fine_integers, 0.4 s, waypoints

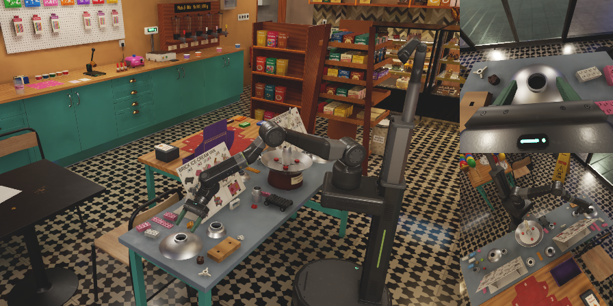R 738 503 87, 28 77 -58, 94 -34 0, 82. Base. Camera 130 1826 1093, 26 -87 -41, -96 -29 0
73796,50278,8725,-19667,-13742,-10218,8209,0,0,0

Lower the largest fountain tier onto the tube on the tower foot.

74730,52980,4854,-19688,-13597,-10232,8209,8,0,-1
